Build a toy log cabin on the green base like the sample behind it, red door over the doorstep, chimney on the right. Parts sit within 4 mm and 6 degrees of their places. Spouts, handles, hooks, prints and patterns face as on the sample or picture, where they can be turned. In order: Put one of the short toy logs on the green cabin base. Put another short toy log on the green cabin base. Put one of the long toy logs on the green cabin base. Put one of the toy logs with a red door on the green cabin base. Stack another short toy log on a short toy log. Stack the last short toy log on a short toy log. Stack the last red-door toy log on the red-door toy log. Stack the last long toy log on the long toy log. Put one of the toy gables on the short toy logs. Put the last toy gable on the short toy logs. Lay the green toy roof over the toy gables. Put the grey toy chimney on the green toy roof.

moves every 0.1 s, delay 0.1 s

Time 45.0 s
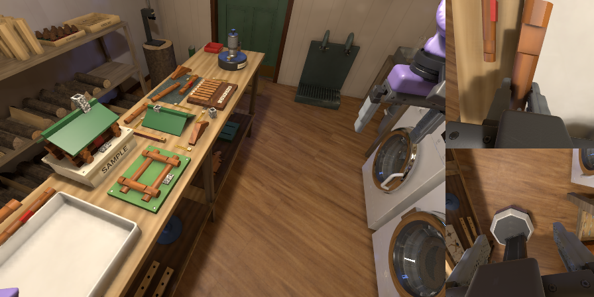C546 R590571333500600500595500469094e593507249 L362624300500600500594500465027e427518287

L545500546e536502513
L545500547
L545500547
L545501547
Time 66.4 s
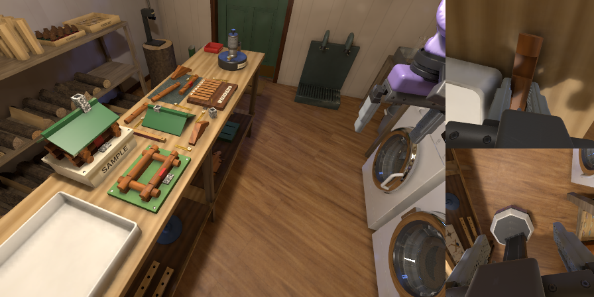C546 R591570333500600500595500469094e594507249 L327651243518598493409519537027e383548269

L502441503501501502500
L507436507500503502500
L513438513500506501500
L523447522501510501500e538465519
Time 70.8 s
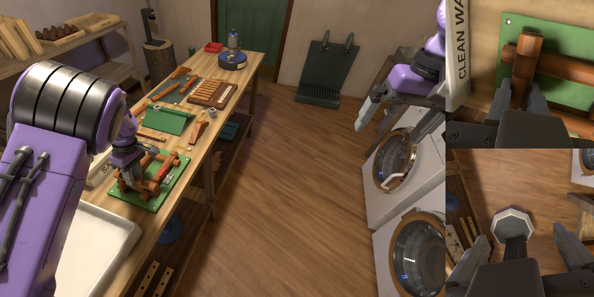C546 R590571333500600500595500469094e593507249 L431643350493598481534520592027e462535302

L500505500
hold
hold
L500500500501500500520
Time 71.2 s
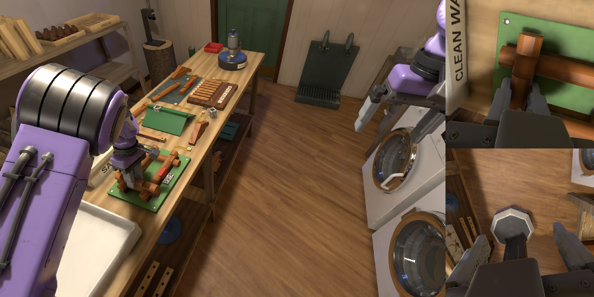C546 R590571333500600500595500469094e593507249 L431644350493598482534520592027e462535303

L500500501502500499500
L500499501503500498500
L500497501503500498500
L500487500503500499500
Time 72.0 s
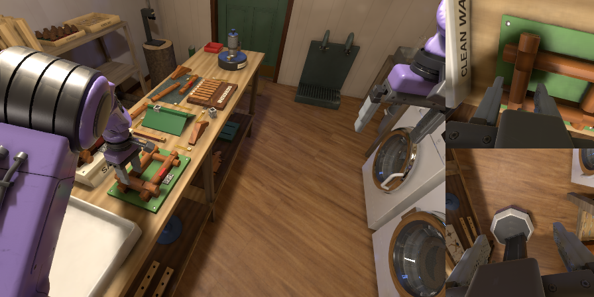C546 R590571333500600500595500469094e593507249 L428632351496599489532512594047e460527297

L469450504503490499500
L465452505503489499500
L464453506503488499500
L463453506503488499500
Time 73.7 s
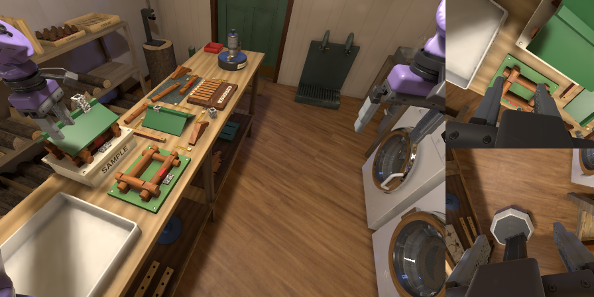C546 R590571333500600500595500469094e593507249 L398590355500600500497500600047e444516288

B500500473
R502500499 L502499501 B500500454
L504499501500501500500 B500500442
B500500438
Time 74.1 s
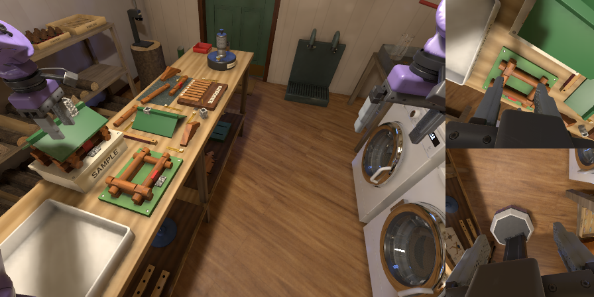C546 R591571333500600500595500469094e595507247 L398590356500600500497500600047e446516289

B500500441
B500500451
B500500467
B500500486
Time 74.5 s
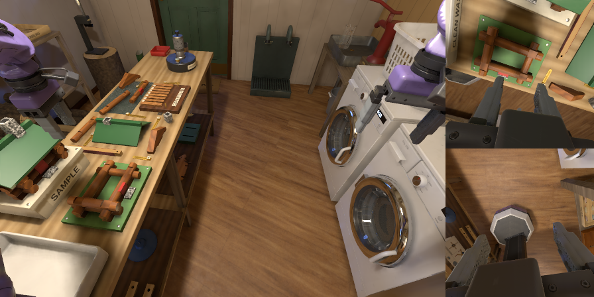C546 R591571333499600500595501469094e593507249 L398590356500600500497500600047e444516288

R497500501 L497500499 B502500498
B506500502
B511500501
B516500500
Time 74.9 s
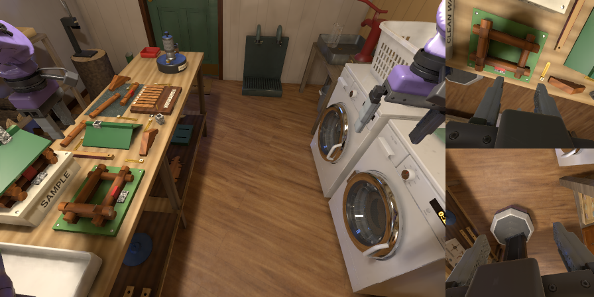C546 R590571333500600500595500469094e594507250 L398590356500600500497500600047e444516289

B521500500
B526500500
B530500500
B534500500
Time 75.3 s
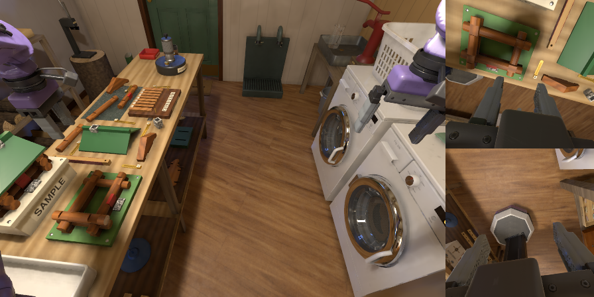C546 R590571333500600500595500469094e593507251 L398590356500600500497500600047e444516290

R500500501 B538500500
B542500500
B546500500
B550500499
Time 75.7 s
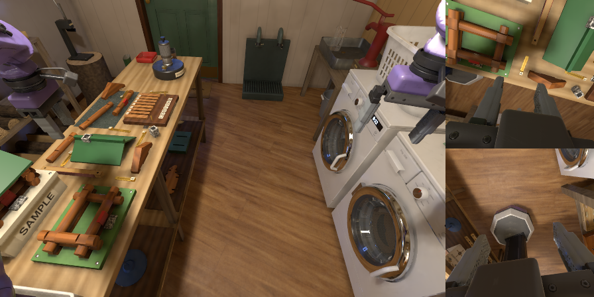C546 R590571333500600500595500469094e594507252 L398590356500600500497500600047e444516291

B554500499
B557500500
B560500500
B563500500
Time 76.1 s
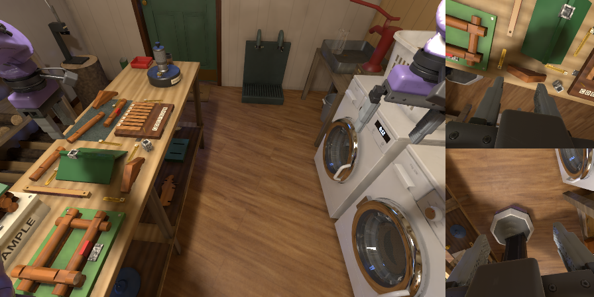C546 R590571333500600500595500469094e594507253 L398590356500600500497500600047e444516291

B566500500
B568500500
B570500500
B572500500
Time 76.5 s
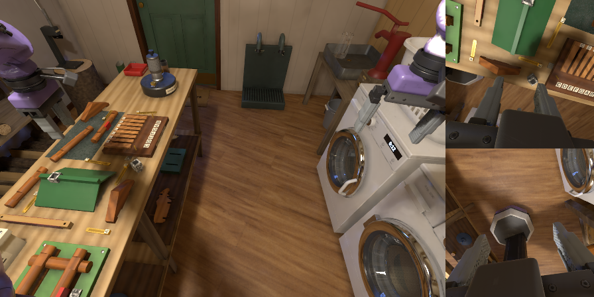C546 R590571333500600500595500469094e594507253 L398590356500600500497500600047e444516292

B574500500
B575500500
B576500500
B576500499
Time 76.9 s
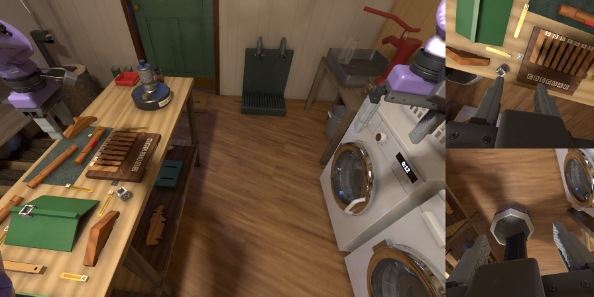C546 R590571333500600500595500469094e594507253 L398590356500600500497500600047e444516292

B577500499
B577500500
B577500500
B577500500
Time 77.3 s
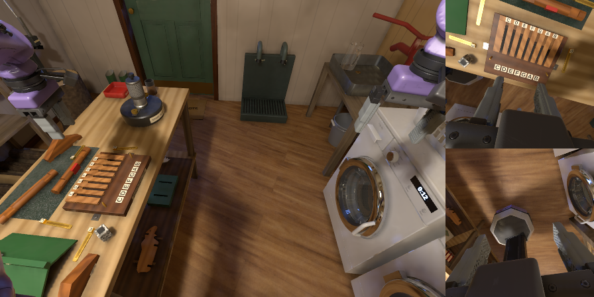C546 R590571333500600500595500469094e594507253 L398590356500600500497500600047e444516292

B577500500
B575500500
B573500500
B572500500
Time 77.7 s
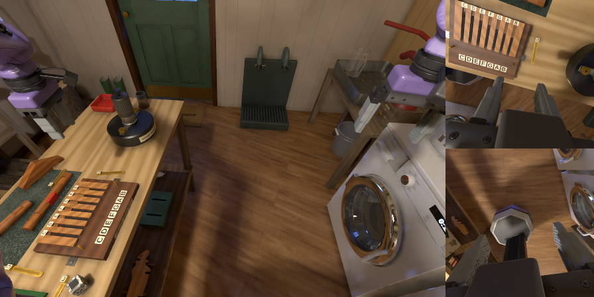C547 R590571333500600500595500469094e594507253 L398590356500600500497500600047e444516291

B571500500
B569500499
B566500499
B563500500
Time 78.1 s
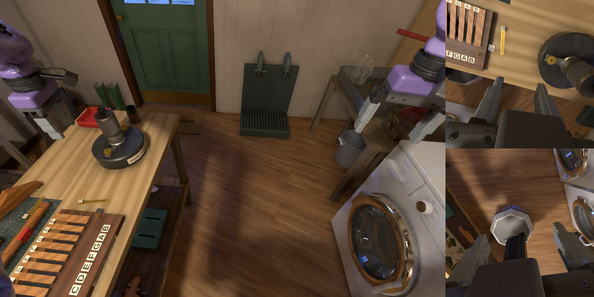C547 R590571333500600500595500469094e594507252 L398590356500600500497500600047e444516291

B560500500
B557500500
B554500500
B551500500
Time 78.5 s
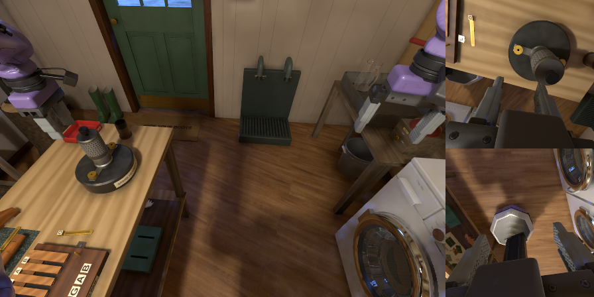C546 R590571333500600500595500469094e593507252 L398590356500600500497500600047e444516291

B547500500
B543500500
B539500500
B534500500
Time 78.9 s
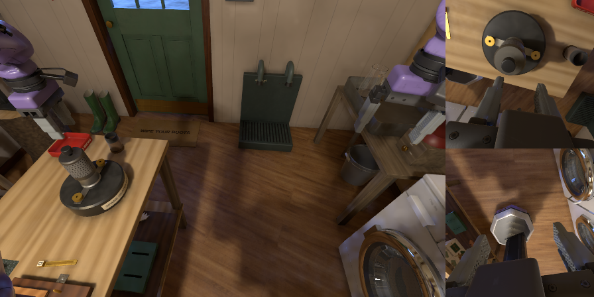C547 R590571333500600500595500469094e593507251 L398590355500600500497500600047e444516289

B530500500
B526500500
B522500500
B517500500
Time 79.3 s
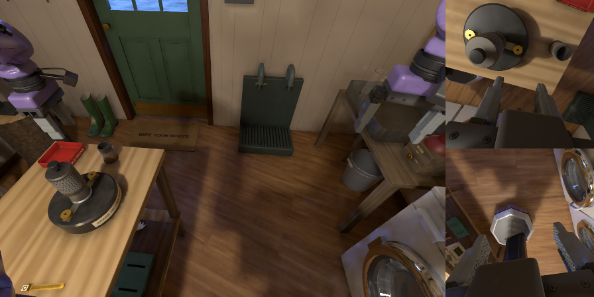C547 R590571333500600500595500469094e593507249 L398590356500600500497500600047e444516288

B512500500
B507500500
hold
B500500505
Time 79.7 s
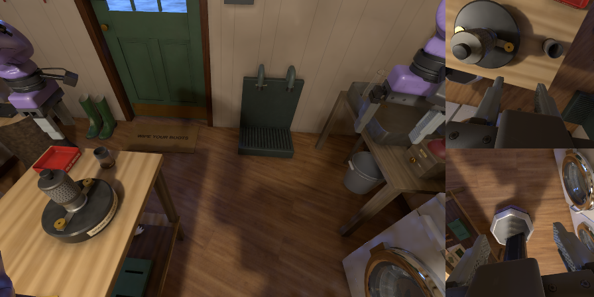C547 R590571333500600500595500469094e593507249 L398590355500600500497500600047e444516288

B499500514
B500500525
R498500501 L498501500 B500500534
L498501500500499500500 B500500543
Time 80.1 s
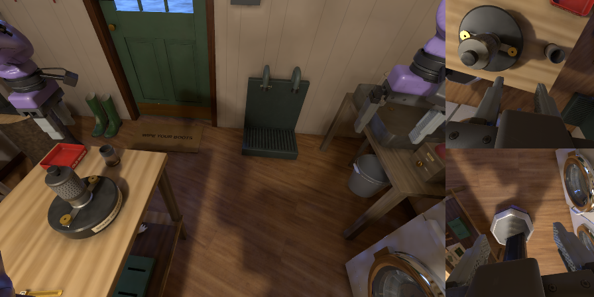C546 R590571333500600500595500469094e593507249 L398590356500600500497500600047e444516288

L498501499 B500500551
B500500559
R499499500 B500500565
B500500571
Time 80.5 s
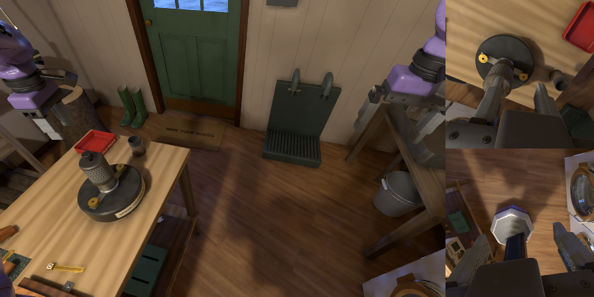C546 R590571333500600500595500469094e592507252 L397590355500600500497500600047e442516286

L499500500 B500500575
B500500579
L499500499 B500500581
B500500583
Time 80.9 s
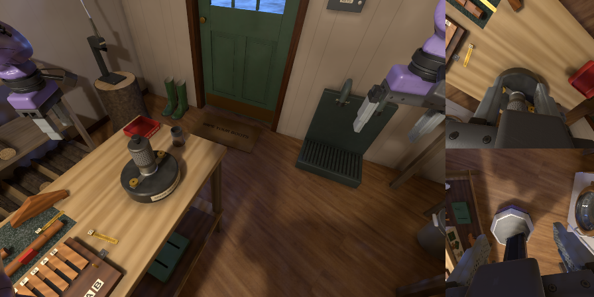C547 R590571333500600500595500469094e592507252 L397590355500600500497500600047e442516286

B500500584
B500500583
B500500580
B500500577
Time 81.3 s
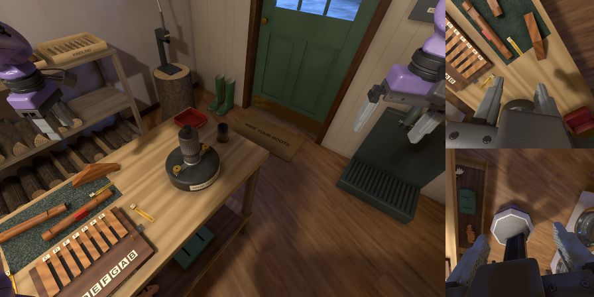C546 R590571333500600500595500469094e592507252 L397590355500600500497500600047e442516286

B500500573
B500500568
B500500561
L501499500 B500500554
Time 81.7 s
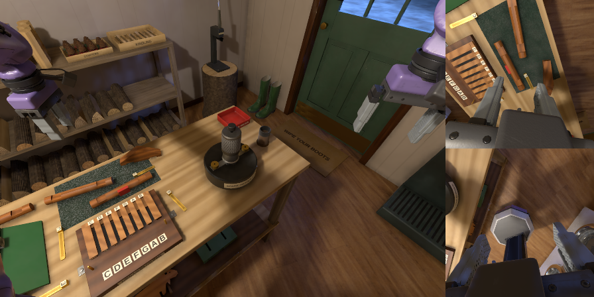C546 R590571333500600500595500469094e592507252 L397590355500600500497500600047e443516286

R501500499 B500500546
B500500538
B500500528
L501500500 B500500519
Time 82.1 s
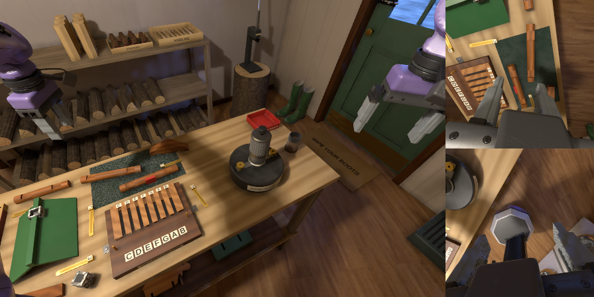C546 R590571333500600500595500469094e593507250 L397590355500600500497500600047e444516287

R502500499 L502500501 B500500509
hold
hold
hold
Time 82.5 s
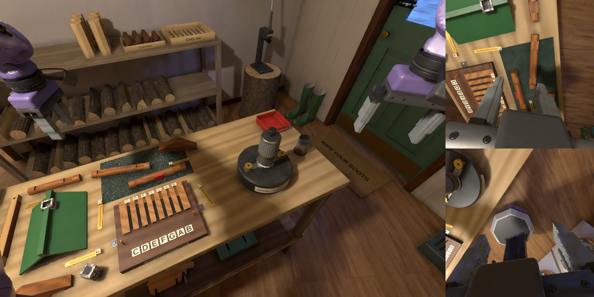C546 R590571333500600500595500469094e593507249 L398590356500600500497500600047e444516288

hold
hold
L493509502500498500500
L486519504500495500500
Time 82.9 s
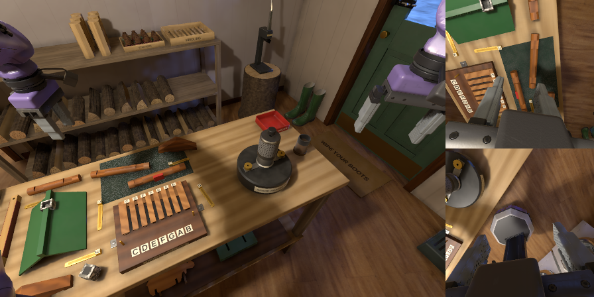C546 R590571333500600500595500469094e593507249 L397591356500600500496500600047e444516288

L477531507500491500500
L470539509500489500500
L466544510500489500500
L465545510500489500500
